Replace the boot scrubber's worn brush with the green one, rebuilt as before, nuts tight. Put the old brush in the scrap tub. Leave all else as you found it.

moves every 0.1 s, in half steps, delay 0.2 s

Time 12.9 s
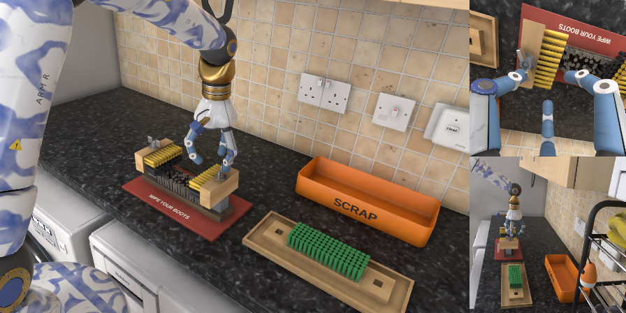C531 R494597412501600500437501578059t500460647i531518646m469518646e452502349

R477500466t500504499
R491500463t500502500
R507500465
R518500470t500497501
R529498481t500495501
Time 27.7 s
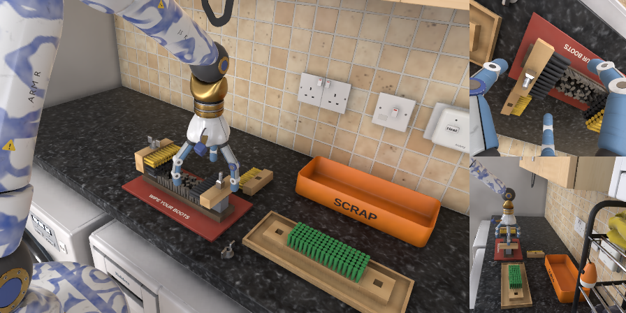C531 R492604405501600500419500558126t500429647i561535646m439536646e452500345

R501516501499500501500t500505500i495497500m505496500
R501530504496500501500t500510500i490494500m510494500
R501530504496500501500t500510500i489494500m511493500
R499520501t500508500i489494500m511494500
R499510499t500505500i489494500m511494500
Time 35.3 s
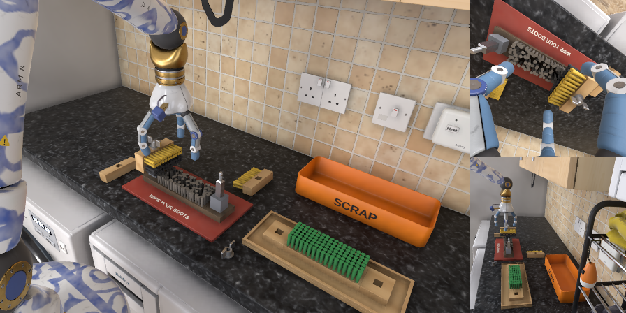C531 R479592411501600499419501558108t500438647i553531647m447531647e447498343

R583518452
R567534460501500499500
R541554475
R518568490
R504562499
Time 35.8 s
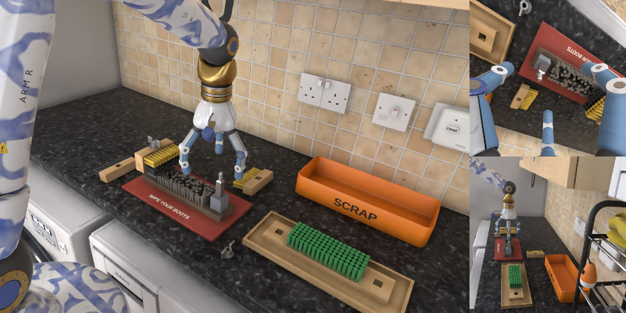C531 R499599400500600500419500558108t500438647i553531647m447531647e454499342

R501548499
R499524499
hold
hold
R500500500
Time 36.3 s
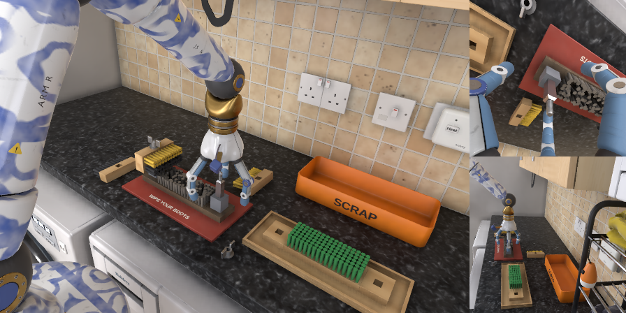C531 R500610399501600500419500558108t500438647i553531647m447531647e457501346

Rt500502500i498499500m502499500
R501500501499500501500t500508500i493496500m507496500
R501504504t500511500i490494500m510494500
R501516504500500503500t500510500i490494500m510494500
R501528501t500506500i490494500m510494500
R501530499t500504500i490494500m510494500
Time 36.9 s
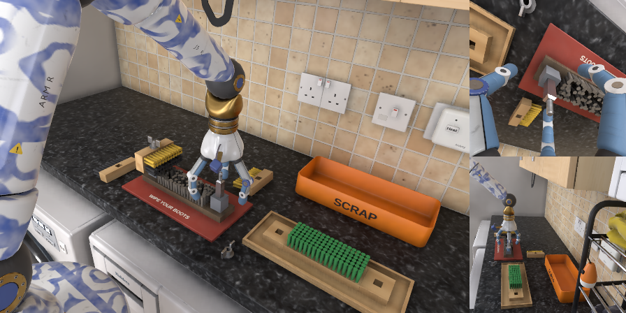C531 R500611400500600499419500558090t500447647i546526647m454527647e458502347

R500526500t500505500i489494500m510494500
R500516500t500508500i489494500m510494500
R500508500t500512500i489494500m511494500
R500504500t500512500i489494500m511494500
Rt500513500i489494500m511493500
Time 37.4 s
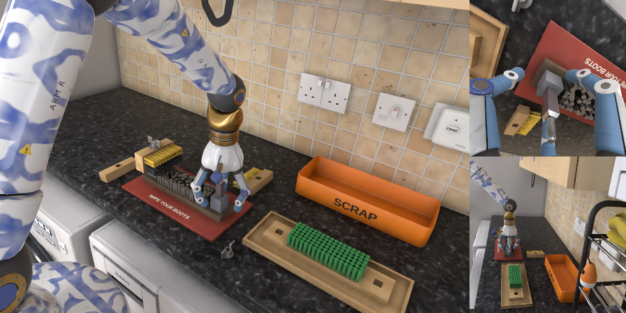C531 R500617400499600500419499558056t500459647i529517647m471517647e459504350

Rt500513500i489493500m511493500
Rt500513500i491495500m511493500
Rt500513500i500500499m500500499
Rt500512500i500501498
Rt500501499i489495496m510495496
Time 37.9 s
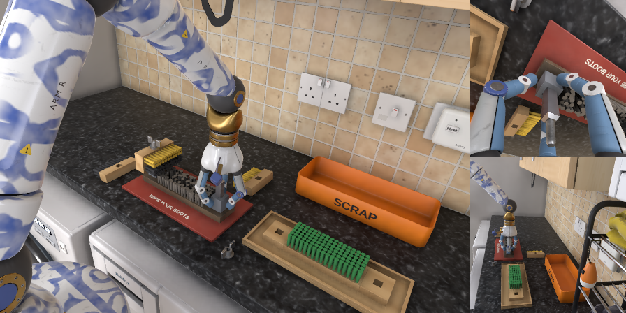C531 R499617400499600500419499558030t500478647i521511649m479511649e459504350

Rt500501496i483491493m517491493
Rt500505495i479488491m521489491
Rt500508495i480491491m520492491
Ri480493492m520494492
Rt500507497
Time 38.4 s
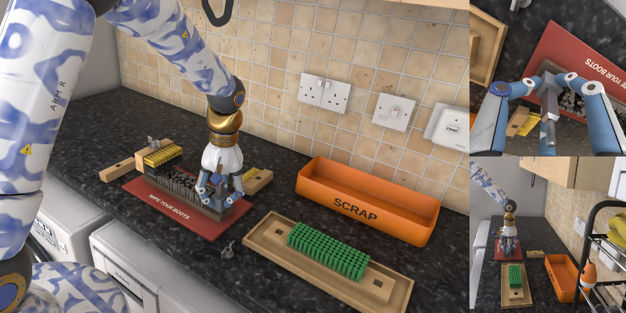C531 R499617400499600500419499558026t500481645i520508647m480508647e459504350

R501496499t500506498i482494493m518495493
R501480499t500503499i484495494m516496494
R501460499t500502499i486496494m514497495
R501440499t500501499i487497495m512498496e480482480
R500430500t500500499i488497496
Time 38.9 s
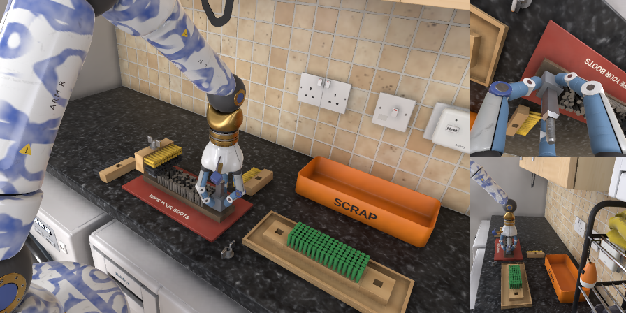C531 R500613400499600500419499558026t500481646i520509648m480509648e458503348

R500424500t500499500i489497496m511498496
R501424499i489498496
R503428500t500499501m510498497
R506436503
R518460507t500501500i491497497m509497497
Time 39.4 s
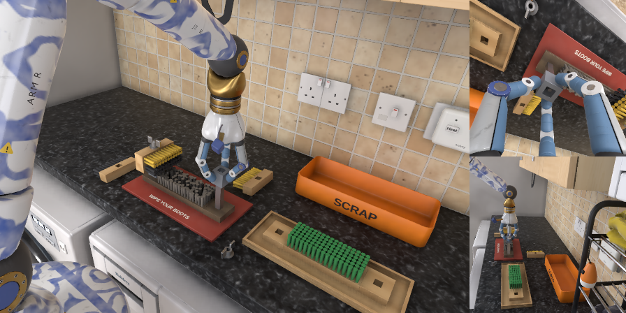C531 R500593400499600500419499558028t500479646i521509648m479509648e454498341

R536490512
R554524516m509498497
R567548520501502499500i491498497
R572564520
R568570519
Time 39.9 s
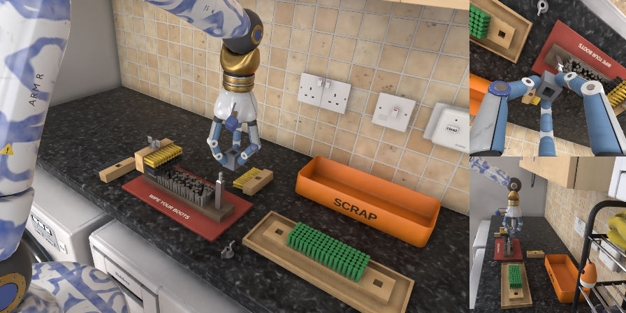C531 R509592403499600499419499558028t500479646i521508648m479509648e460502346

R561574518
R557574516
R545574514i491499497
R534570511503500497500
R520560505e517532520
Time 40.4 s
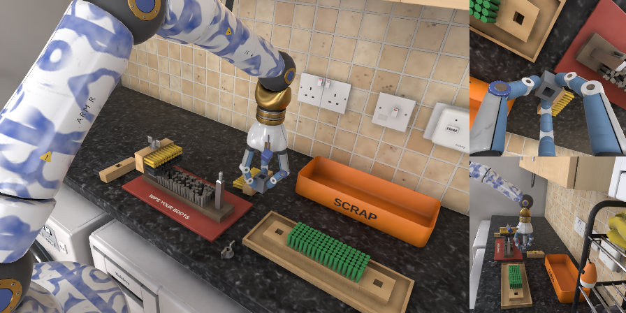C531 R527613408499600500419499559028t500479646i521509648m479509648e473516357

R509544503e507522515
R501522501
R500506500
hold
hold
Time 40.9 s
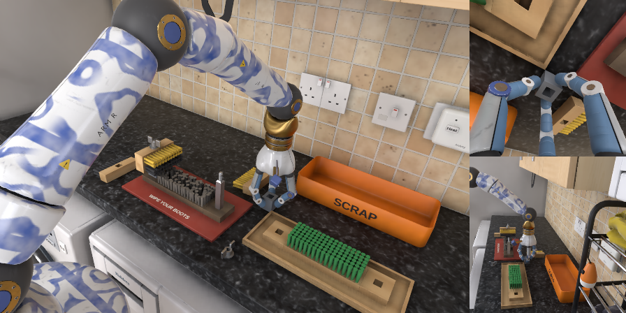C531 R529623409500600501419499559028t500479646i521509648m479509648e476521360

R500500500t500500499i495499499m505499499
R500502500t500499500i499500500m501500500
Ri501501500m499500500
R500496500t500498501i501501500m499501500
R499478499t500497500i502501499m498502499
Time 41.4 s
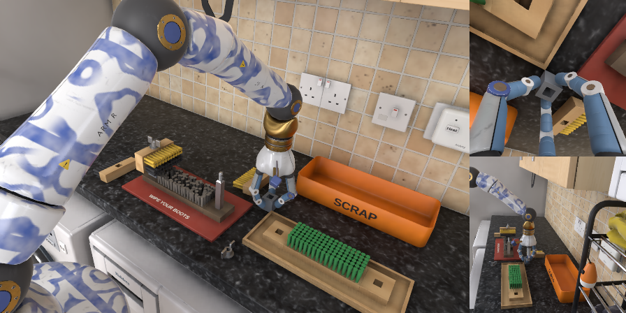C531 R530623409500600501419499559029t500479646i521509648m478509648e476521360

R497460500500502500500t500497500i502502499m498502499
R486444503500518500500t500492500i507505499m494505499
R473440507501536501500t500487500i510508499m491508499
R461446512501554501500t500490500i507507499m493507499
R452456515500566503500
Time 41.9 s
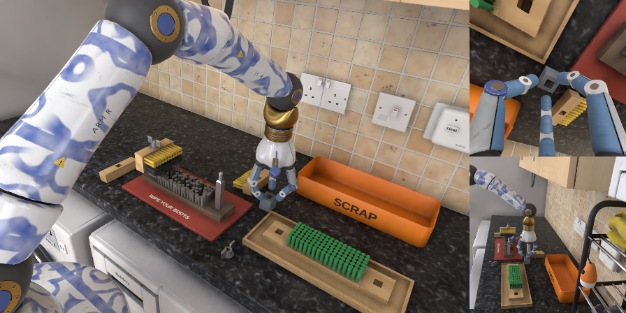C531 R528614409500600501425499566042t500472646i526513647m474512647e472516358

R446468515499570501500
R448474516499572501500
R446478515500572503500m501500500
R446480515501572501500e451488508
R448482516500572500500
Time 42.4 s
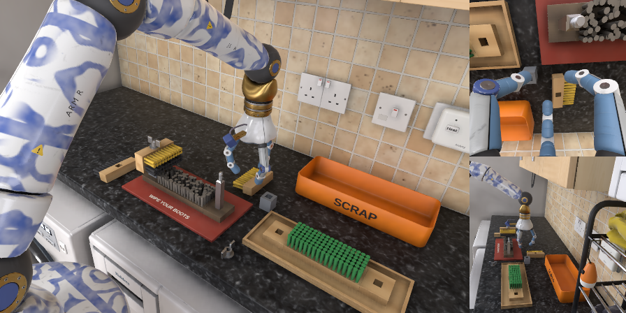C531 R514604413500600501478499597057t500464646i532518646m468518647e460511358

R446482518499572501500
R448482516500572503500
R446482515501572501500
R446482515500572500500
R448482516499572501500
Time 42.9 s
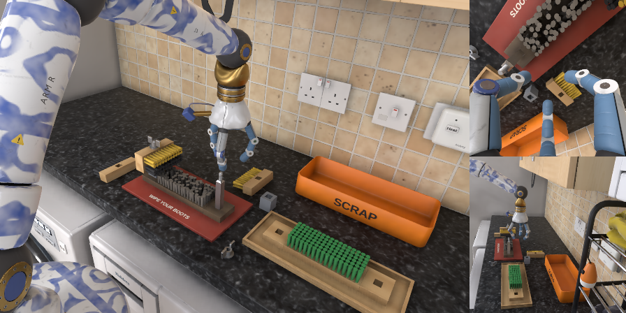C531 R500599418500600501543499590056t500464646i532518646m469518647e448508359

R448482516500572503500
R445482516501572501500
R446482515500572500500
R448482516500572500500e458504503
R448482516501572501500e458504503
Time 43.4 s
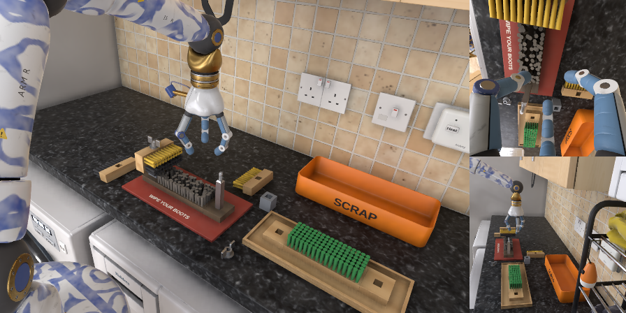C531 R483594422501600500593499537056t500464646i532518646m469518647e437507359

R448482516501572501500
R448482516500572503500
R448484516500570503500
R446488515499570501500
R448492516500572500500
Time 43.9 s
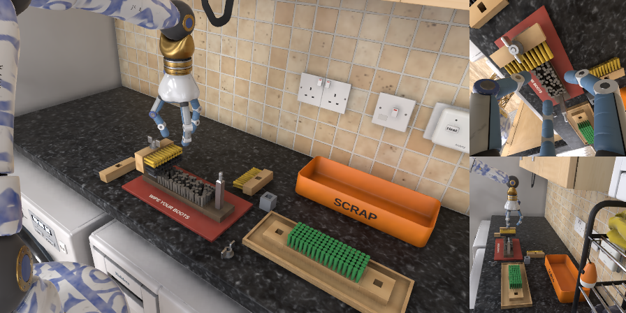C531 R470589426500600500598500478056t500464646i532518646m469518647e426508359

R452498515500568500500
R456506513500558500500
R470516510500540500500e472516509
R483524506501524501500e480514509
R493516502501512501500
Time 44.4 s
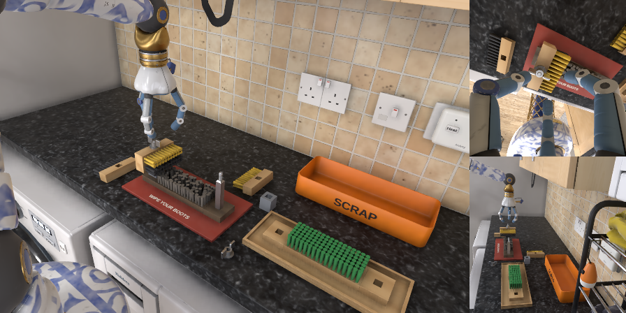C531 R457589430500600500569499427056t500464646i532518646m469518647e417512361

R499506499
hold
hold
R515502496
R530506490
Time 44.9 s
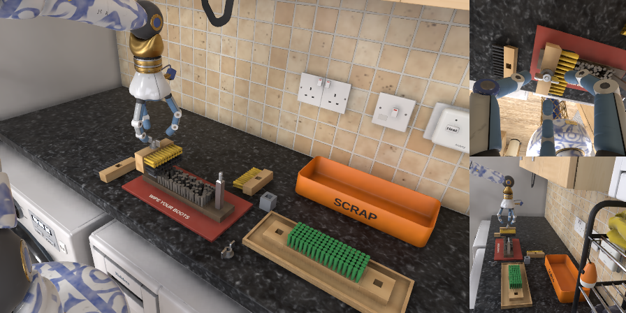C531 R456592430500600500563500422056t500464646i532518646m469518647e416513361

R530516490
R518522493
R508526497
R501526499
R490516496
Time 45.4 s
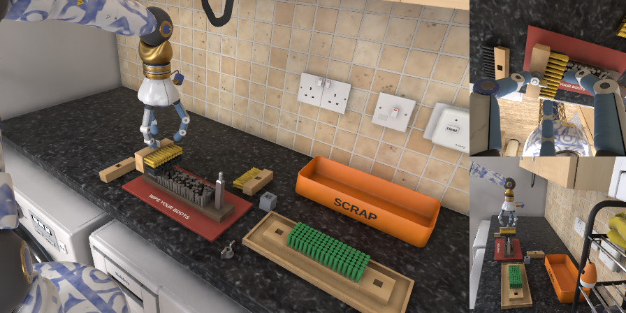C531 R461596429500600500563500422056t500464646i532518646m469518647e418513362

R480504492
R481500488
R484500487
hold
R494498494t500500501
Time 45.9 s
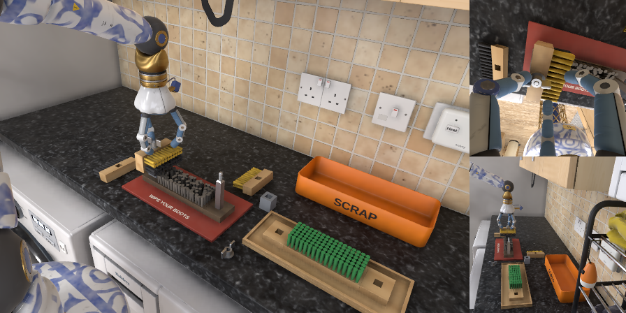C531 R458599427500600500562500422056t500464646i532518646m469518647e416512360

R499498499
Rt500501500
R500500497t500502500
R496500487
R494500477497498500500
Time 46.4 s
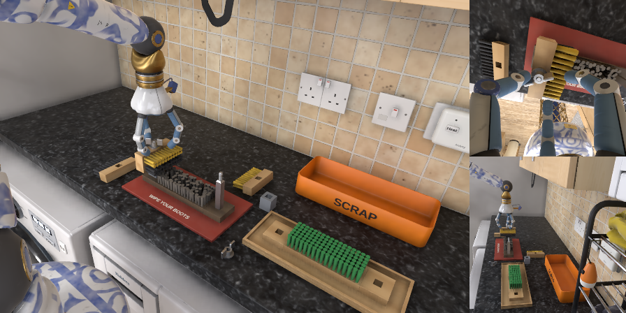C531 R457599426500600500563500422057t500463647i532518646m469518647e416512360

R500500469
R510500470t500503499
R521498476500500500500
R529498484
R534500497t500504499
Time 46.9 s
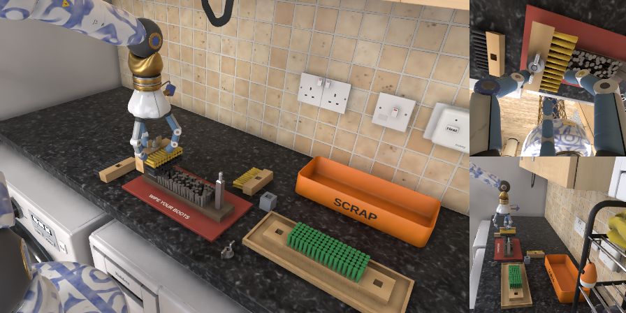C531 R458599420500600499563500423057t500462647i532518646m469518647e416508356

R533500509
R526498522t500504499
R515498531
R502498535
R489500534t500497500
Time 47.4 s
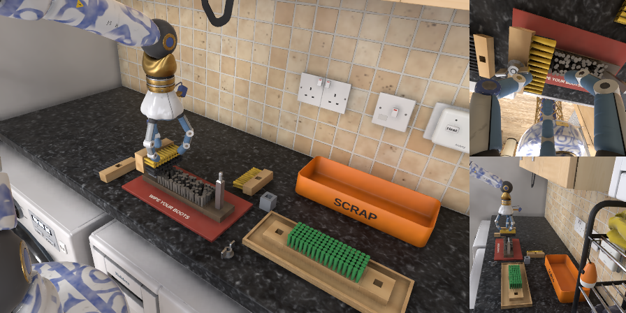C531 R465598423500600499563499423053t500468646i532518646m469518647e420511360

R478500526t500495501
R469500515t500494501
R465500502t500493502e477500492
R463502489t500492502
R471502475
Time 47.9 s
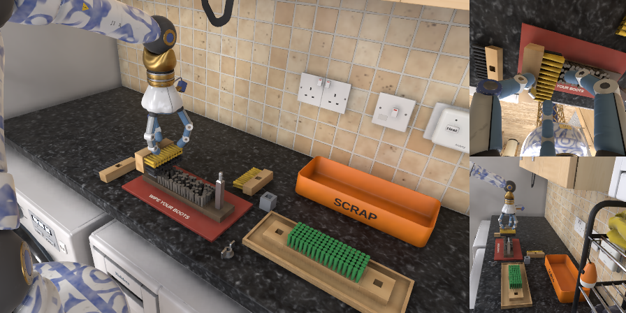C531 R462598428500600499563499422053t500468645i532518646m469518647e418513362

R484500468t500497501
R500498466
R511500469t500502500
R525500477t500504499
R532498487t500505499
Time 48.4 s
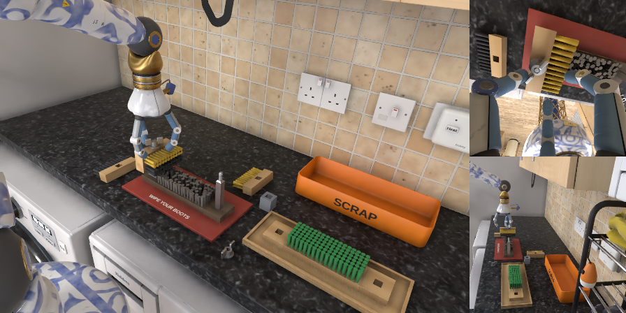C531 R458598420500600500563500422060t500459648i532518646m469518647e416509356

R534498502t500506499
R530498515t500506499
R523498525t500506498
R513500532
R498500537
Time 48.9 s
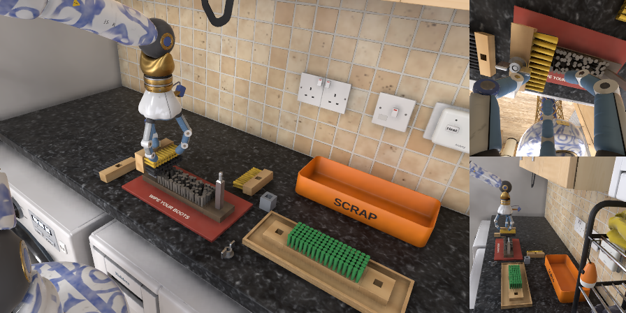C531 R465598421500600499563499423056t500465647i532518646m469518647e419510359

R485500533t500498501
R473500522t500496502
R466500512t500494502
R463500498t500493502
R464502485t500492502
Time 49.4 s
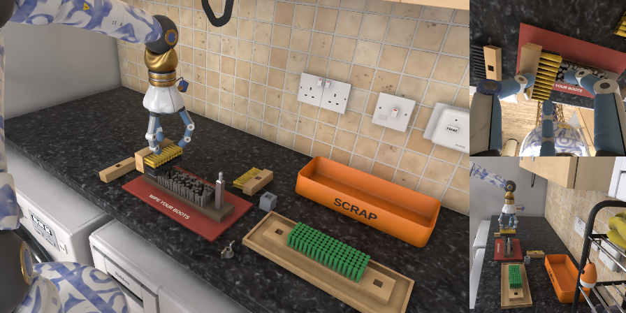C531 R463598428500600499563499422052t500470645i532518646m469518647e419513362

R476502471t500495501
R490500465e486484475
R505498466
R514500472t500502500
R527500481t500504499
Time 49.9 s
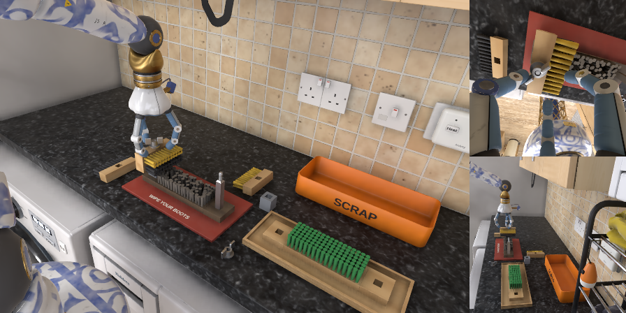C531 R457598422500600500563500422059t500459647i532518646m469518647e415509357

R534498491t500505499
R534498505t500506499
R530498518t500507499
R519500529t500506499
R508500535
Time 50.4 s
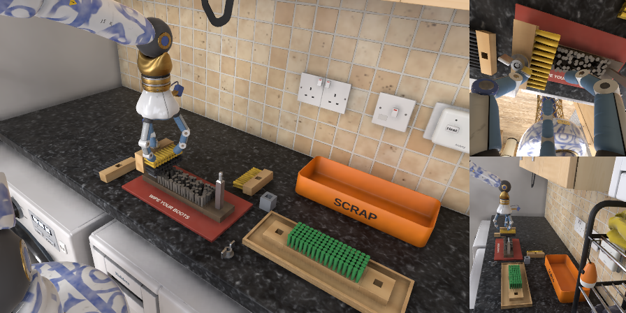C531 R464598420500600499563500423057t500462647i532518646m469518647e419510358

R493500535
R482500530t500497501
R471500519t500495501
R465500508t500493501
R465500493t500492502
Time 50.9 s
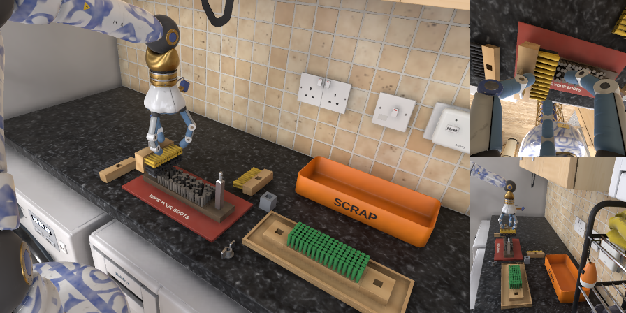C531 R464598427500600499563499422052t500470645i532518646m469518647e419513363

R467502479t500493501
R477500475t500496501
R490500479t500501500
R497500500
R496500524
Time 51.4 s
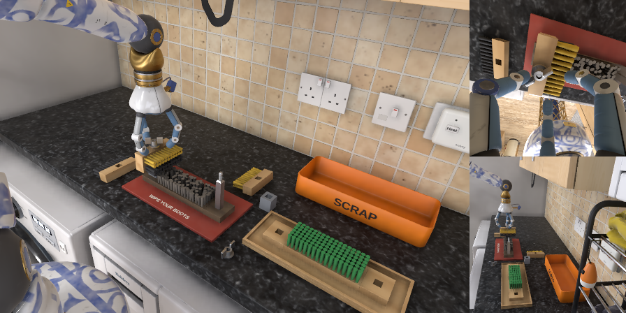C531 R456598424500600499563500422058t500461647i532518646m469518647e416510358

R496500535
R498502534t500501500
R497500520
R499500507
hold
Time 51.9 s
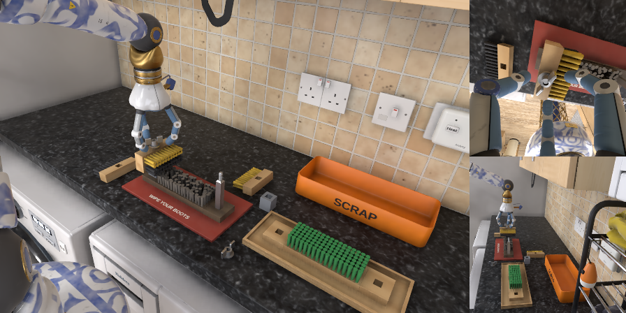C531 R455598430500600499563499422056t500464647i532518646m469518647e416514363

hold
R501500501503520500500t500506500i495497500m505497500
R501502501503536500500t500512500i491495500m510494500
R501502499503526500500t500513500i490494500m510494500e486508503
Rt500513500i490494500m511494500
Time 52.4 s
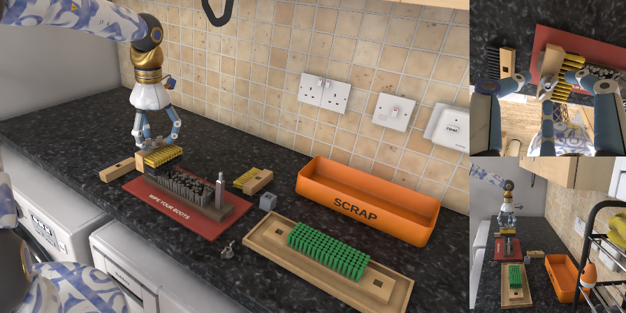C531 R456598431500600500555500417050t500468647i529517646m472517647e415514363

R500500500t500513500i490494500m511494500
R500500500500500500500t500506500i490494500m511494500
R500500500t500506500i491495500m505497500
Rt500501499i495497499m500499499
Rt500504498i498498498m503497498
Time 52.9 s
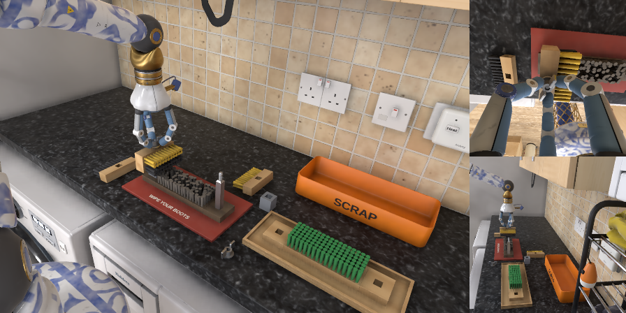C531 R456599431500600501549501413015t500484648i514508647m487508648e414515363

Rt500507497i495496497m508494496
Rt500510495i492494495m512492494
Rt500511495i491493494
hold
Rm510492494
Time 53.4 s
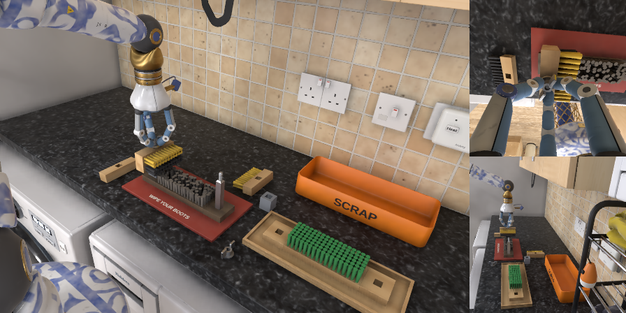C531 R456599431500600501549501413012t500486647i512508646m489507646e414515363

hold
hold
R500498500500482500500t500508496i493493495m508493495
R501496501500466500500t500507497i495494497m506494497
R503496500500460500500
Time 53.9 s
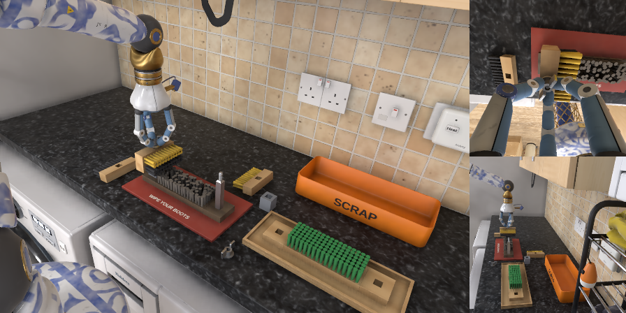C531 R456599431500600501550501414012t500486647i512508646m489507646e415515363

R500496500499458499500t500509496i494493496m507493496
R500490500499462499500i493492496m509493495
R501484501500468500500t500511495i492492495m509492494
R501476504500480500500t500509496i493492496m508493495
R504470513t500508496i495493496m507494496
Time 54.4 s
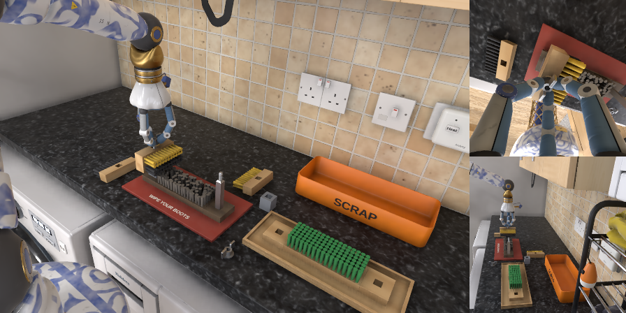C531 R456596431500600500580500439012t500486647i512508646m489507647e418513361

R510478530m506494496
R518490548501500501500
R523512565i495494497
R526530576501498501500t500509496i495493496
R528544577t500510496i493492496m507493496
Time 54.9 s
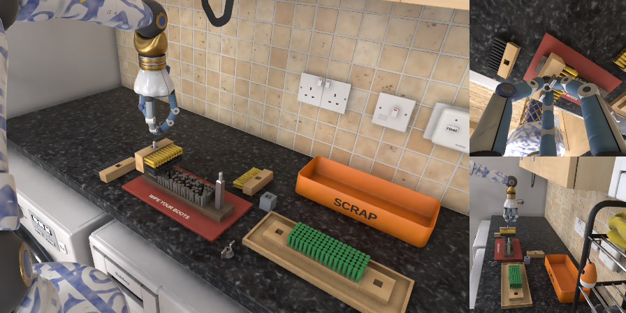C531 R458592439500600500582501442012t500485647i513507646m489507646e423518368

R526552576503498500500t500511495i492492495m508493495
R524556568i492491495m508492495
R519558558
R515560542
R509564528
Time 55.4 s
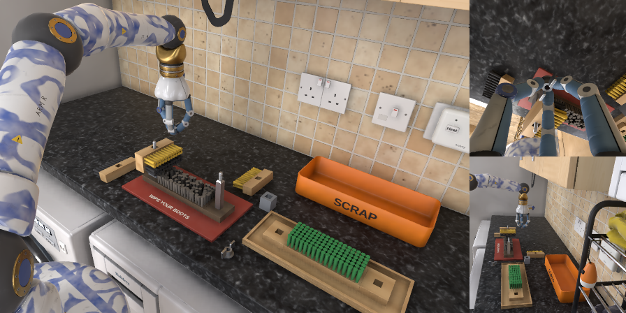C531 R466607459499600500582501443012t500485647i513507646m490507646e436539383

R504562515
R502560507
R500550500
R500538500501498499500t500510496i494492496m506493496
R500520500t500509496i495493496m505494497
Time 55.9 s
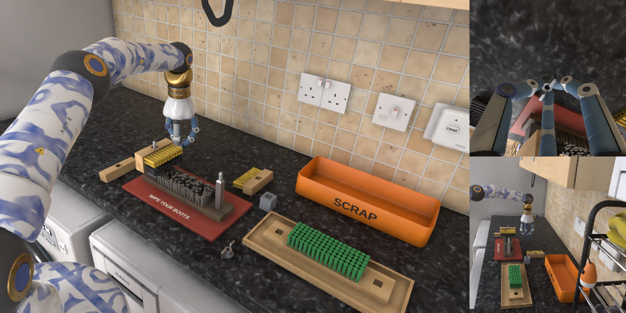C531 R467622463499600501582501443012t500485647i513507646m490507646e438549387

Rt500508496i496493497m504495497
hold
Rt500509496
Rt500507497i497495498m503496498
Rt500502499i499498499m501499499
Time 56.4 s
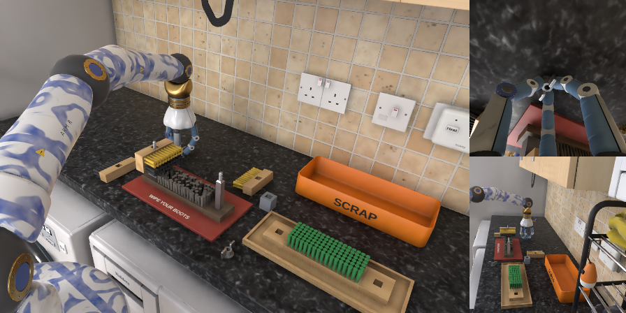C531 R467626463499600501583501444012t500485647i513507646m490507646e438549387

R500500500t500499500i501500500m499500500
Rt500499500i501501500m499500500
R500496500t500499500i502501500m498501500
R500480500t500498500i503501500m497501500
R501460499t500495499i505503500m494503500
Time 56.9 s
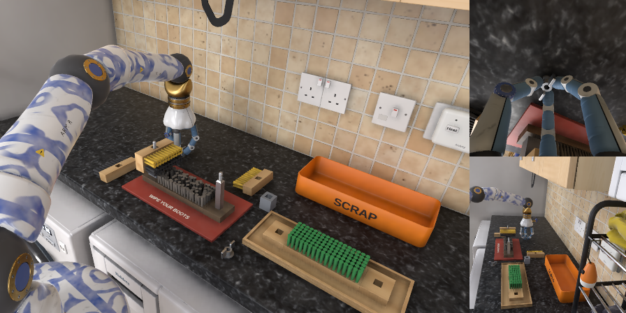C531 R467626463499600501583501444016t500483648i514508647m488508647e438549387

R500442497t500490499i509505500m489505500e499482496
R499432499t500486499i513508500m486507500
R497430500t500484500i515509500m484509500
R501428499t500484500i516509500m484509500
R501432490t500483500i516509500m484509500
